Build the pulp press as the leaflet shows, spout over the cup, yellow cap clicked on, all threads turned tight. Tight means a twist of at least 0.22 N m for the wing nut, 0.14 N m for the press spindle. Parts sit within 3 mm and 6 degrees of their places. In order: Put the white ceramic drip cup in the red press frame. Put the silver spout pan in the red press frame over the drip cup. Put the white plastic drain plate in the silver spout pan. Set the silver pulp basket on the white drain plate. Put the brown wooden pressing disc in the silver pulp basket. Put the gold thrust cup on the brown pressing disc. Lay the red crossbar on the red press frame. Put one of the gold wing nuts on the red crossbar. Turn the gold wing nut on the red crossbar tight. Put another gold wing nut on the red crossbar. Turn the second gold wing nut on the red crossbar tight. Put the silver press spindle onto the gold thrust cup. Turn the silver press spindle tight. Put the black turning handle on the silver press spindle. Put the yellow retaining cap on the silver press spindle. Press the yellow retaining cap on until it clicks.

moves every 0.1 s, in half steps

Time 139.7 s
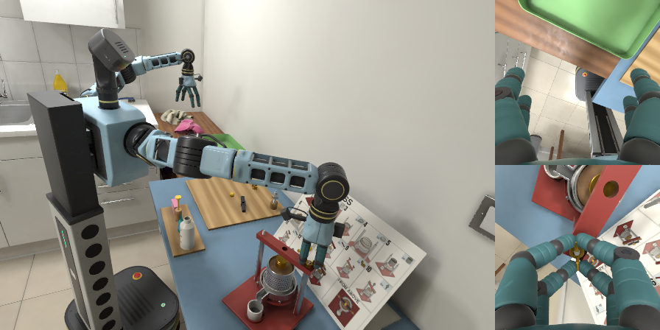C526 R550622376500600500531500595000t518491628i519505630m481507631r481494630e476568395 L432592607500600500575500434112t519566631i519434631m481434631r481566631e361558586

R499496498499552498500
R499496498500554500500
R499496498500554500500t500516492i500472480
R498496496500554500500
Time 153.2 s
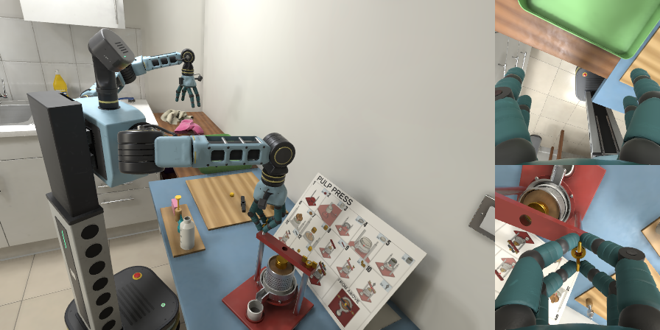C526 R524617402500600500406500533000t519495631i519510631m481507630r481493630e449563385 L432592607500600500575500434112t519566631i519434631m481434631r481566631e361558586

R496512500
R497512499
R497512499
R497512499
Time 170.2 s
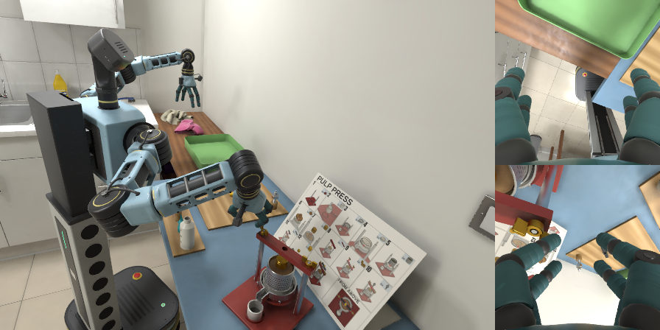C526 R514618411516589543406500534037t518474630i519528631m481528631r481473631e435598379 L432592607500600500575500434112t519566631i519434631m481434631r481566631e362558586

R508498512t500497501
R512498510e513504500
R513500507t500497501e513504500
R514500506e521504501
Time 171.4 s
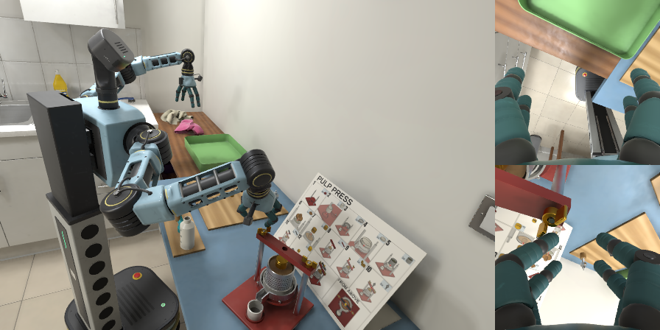C526 R521618412516589543406500534039t519472631i519528631m481528631r481473631e441597380 L432592607500600500575500434112t519566631i519434631m481434631r481566631e362558586

R508502485
R505500484t499496501
R505500484
R503500483t500498501
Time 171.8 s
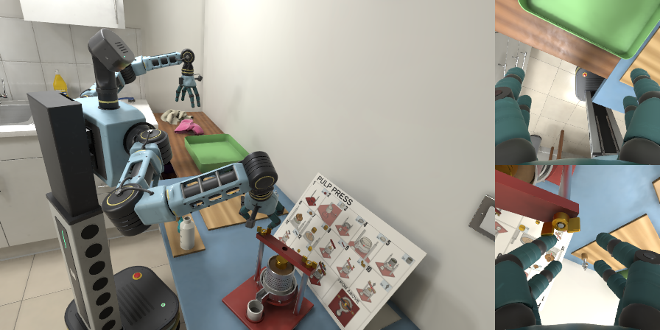C526 R522618410516589543406500534042t518470632i519528631m481528631r481473631e442597380 L432592607500600500575500434112t519566631i519434631m481434631r481566631e361558586

R500500482t500499500
R497500481
R496500482t501500500
R492500484t500501500
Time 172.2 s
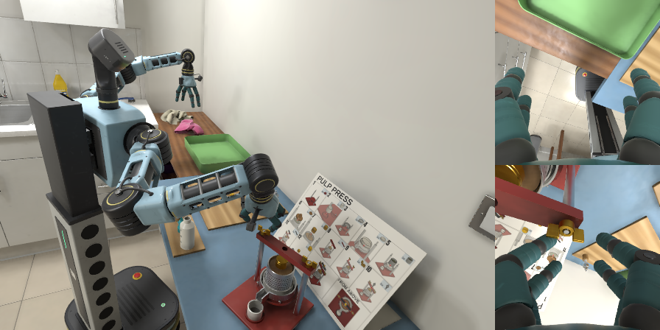C526 R522619408516589543406500534042t518470632i519528631m481528631r481473631e442597380 L432592607500600500575500434112t519566631i519434631m481434631r481566631e361558586

R490498485
R488498486
R488498486t501501499
R487498487t501502499
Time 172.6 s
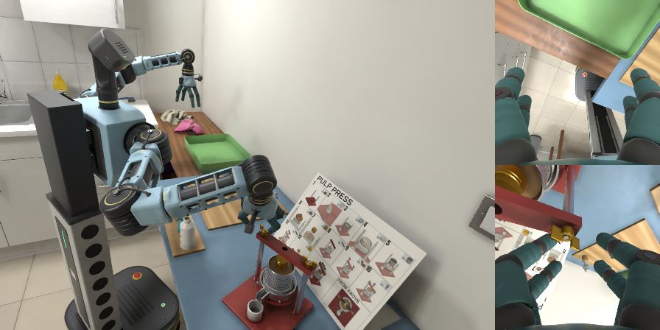C526 R521619406516589543406500533041t518470631i519528631m481528631r481473631e441597379 L432592607500600500575500434112t519566631i519434631m481434631r481566631e361558586

R485498487
R481498489
R480498492t500502500
R481498494t500503500
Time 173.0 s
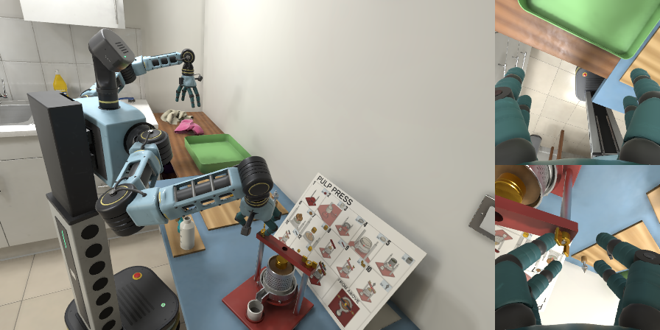C526 R519619404516589543406500534042t519470631i519528631m481528631r481473631e439597379 L432592607500600500575500434112t519566631i519434631m481434631r481566631e361558586

R481498498
R479498499t500504500
R480498501e489508501
R480498505e489508501
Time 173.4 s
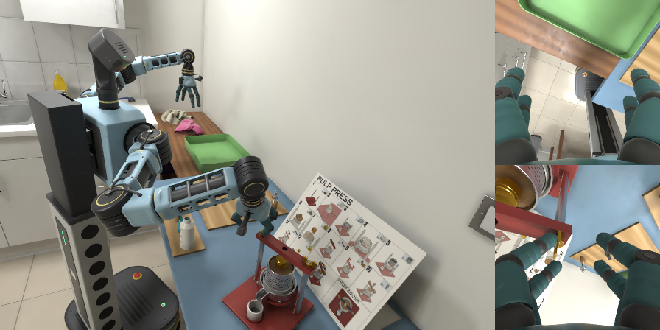C526 R517619404516589543406501534041t519471632i519528631m481528631r481473631e436597379 L432592607500600500575500434112t519566631i519434631m481434631r481566631e361558586

R481498507t500504499e492510502
R482498509
R483498511t500504499
R487500513t500504499
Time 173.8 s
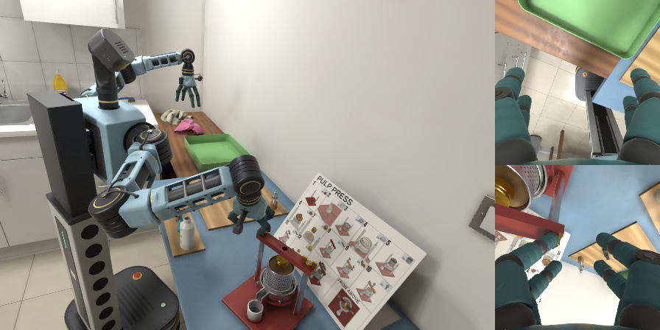C526 R515619405516589543406501534040t519472631i519528631m481528631r481473631e435599380 L432592607500600500575500434112t519566631i519434631m481434631r481566631e361558586

R489498514
R490498516
R492498515
R493498517t500502500
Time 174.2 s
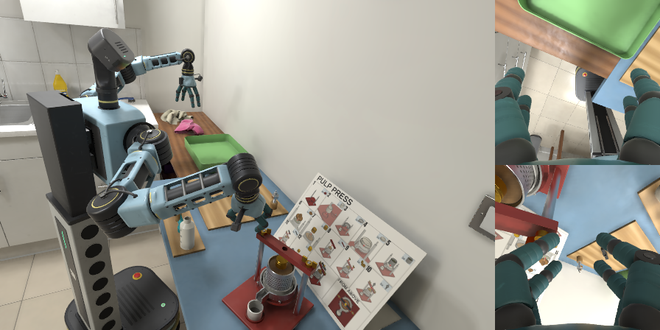C526 R513619407516589543406501534039t519473631i519528631m481528631r481473631e434599380 L432592607500600500575500434112t519566631i519434631m481434631r481566631e361558586

R496498518
R498500519
R500500518t499501500
R504500516t499500500
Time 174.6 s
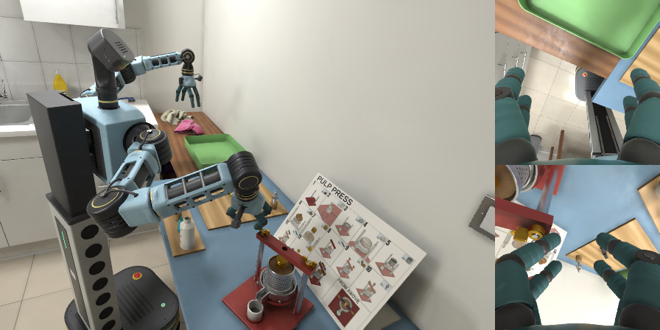C526 R513619410516589543406500534037t519474631i519528631m481528631r481473631e434599380 L432592607500600500575500434112t519566631i519434631m481434631r481566631e362558586

R504498513
R507498514t499498501
R507498514
R509498513t500498501
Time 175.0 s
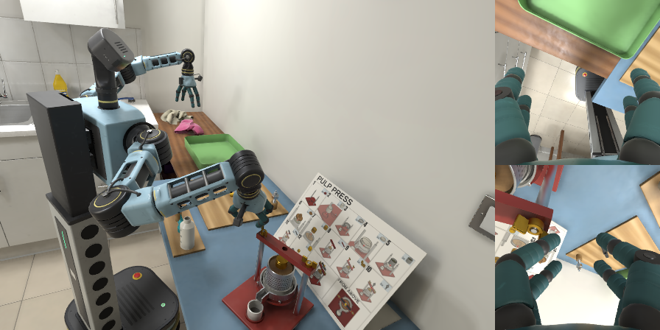C526 R515619412516589543406500534038t518474631i519528631m481528631r481473631e435598380 L432592607500600500575500434112t519566631i519434631m481434631r481566631e362558586

R510498511t500498500
R511498508t500497500
R513500507e513504500
R515500504e521504501
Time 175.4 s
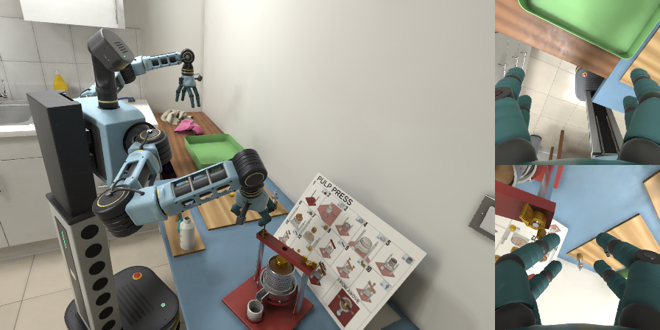C526 R516619413516589543406500534038t518473631i519528631m481528631r481473631e437598379 L432592607500600500575500434112t519566631i519434631m481434631r481566631e362558586

R516500501t500497500
R515500499t500496500
R514500497
R513500494
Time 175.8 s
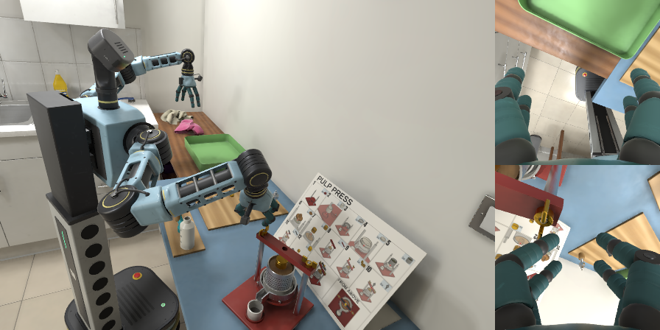C526 R519619413516589543406500534039t518473631i519528631m481528631r481473631e440598380 L432592607500600500575500434112t519566631i519434631m481434631r481566631e362558586

R513500491t500496501
R513500489
R512500487
R508502485
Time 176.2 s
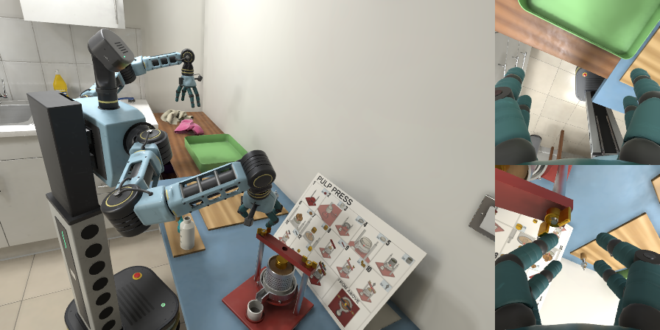C526 R521619412516589543406500534040t518471631i519528631m481528631r481473631e442597380 L432592607500600500575500434112t519566631i519434631m481434631r481566631e362558586

R505502484
R503500483
R503500483
R500500482
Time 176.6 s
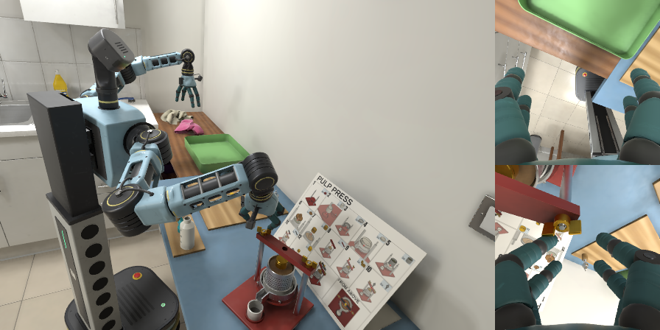C526 R522619410516589543406500534041t518471631i519528631m481528631r481473631e442597380 L432592607500600500575500434112t519566631i519434631m481434631r481566631e362558586

R498500483
R496500482t501499500
R494498483t501500500
R490498485
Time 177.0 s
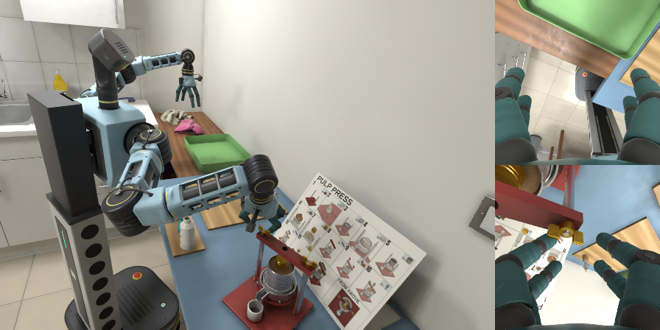C526 R522619407516589543406500534042t519470632i519528631m481528631r481473631e442597380 L432592607500600500575500434112t519566631i519434631m481434631r481566631e361558586

R488498486t500501500
R488498486
R487498487t500502499
R485498487
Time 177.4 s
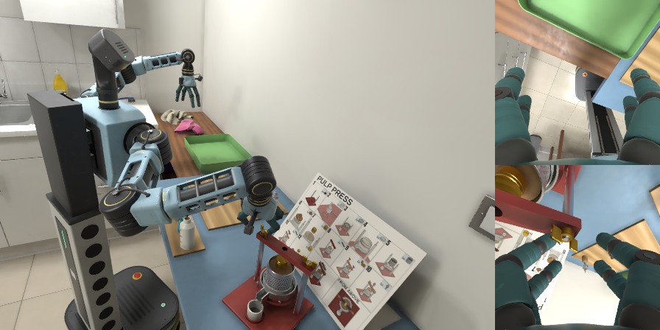C526 R521619405516589543406500533042t519470631i519528631m481528631r481473631e440597379 L432592607500600500575500434112t519566631i519434631m481434631r481566631e361558586

R483498488
R482498491t500503500
R486498494
R493498495
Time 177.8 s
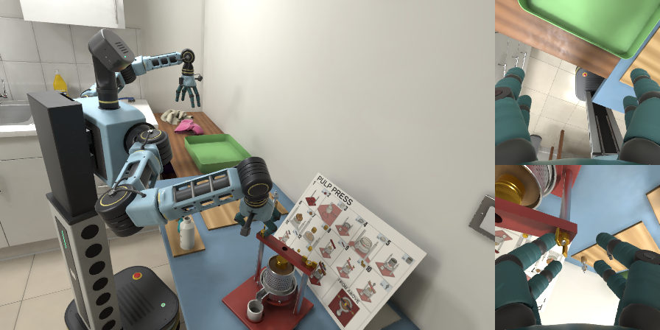C526 R519619404516589543406500534041t518470631i519528631m481528631r481473631e438597379 L432592607500600500575500434112t519566631i519434631m481434631r481566631e361558586

R503498496t500504499
R507498496
hold
hold
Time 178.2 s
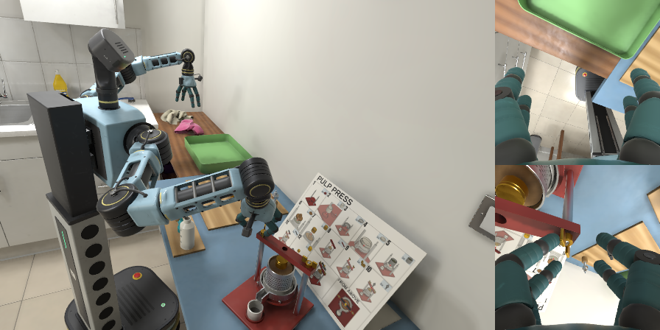C526 R520619403515589543406500534038t518474630i519528631m481528631r481473631e439597379 L432592607500600500575500434112t519566631i519434631m481434631r481566631e362558586

Rt500499500
Rt500498501
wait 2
R502500499490498503500t500505500i500495500m500495500r500505500e513494500
R506502499479496506500
R512504496465492511500t500505500i500495500m500495500r500505500
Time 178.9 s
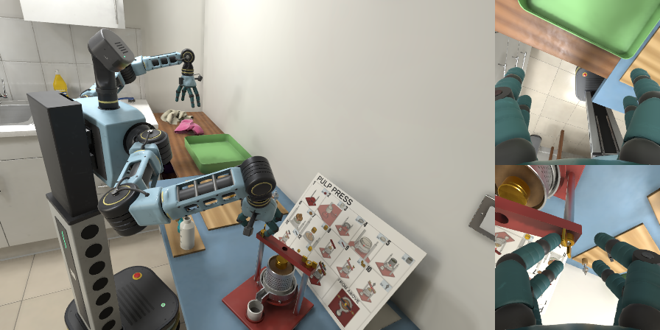C526 R520619403514591539406501533033t518475631i519525631m481525631r481476631e441596379 L432592607500600500575500434112t519566631i519434631m481434631r481566631e362558586

R514506497458490514500t500505500i500495500m500495500r500505500
R515508499453490514500t500505500i500495500m500495500r500505500
R512508501452490515500t500505500i500495500m500495500r500505500
R508506503454490512500t500505500i500495500m500495500r500505500e535442507
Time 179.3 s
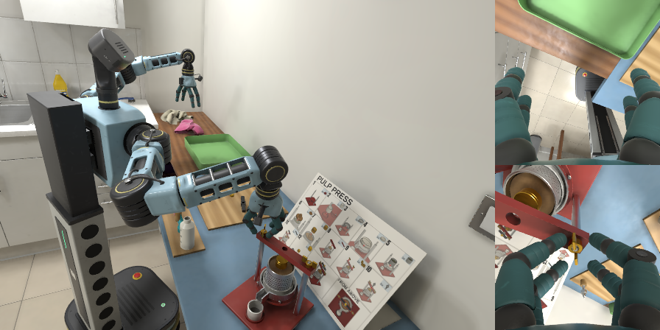C526 R523621402505598518404500528022t518481631i519520631m481519631r481481631e447589380 L432592607500600500575500434112t519566631i519434631m481434631r481566631e362558586

R504504503461492511500t500505500i500495500m500495500r500505500
R499502503472494507500t500505500i500495500m500495500r500505500
Rt500505500i500495500m500495500r500505500
Rt500505500i500495500m500495500r500505500
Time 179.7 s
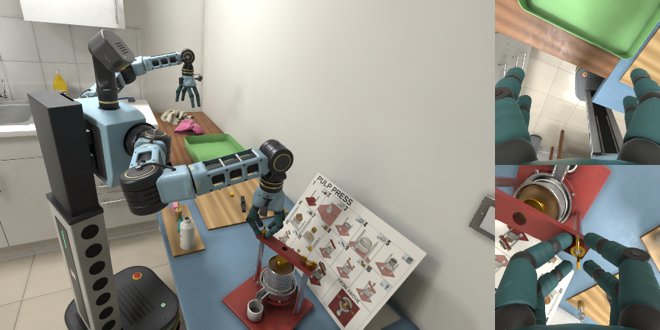C526 R523621402500600500403500524010t518488631i519514631m481514631r481487631e451582381 L432592607500600500575500434112t519566631i519434631m481434631r481566631e362559586

Rt500505500i500495500m500495500r500505500
Rt500505500i500495500m500495500r500505500
Rt500505500i500495500m500495500r500505500
Rt500500499i500495500m500500499r500505500
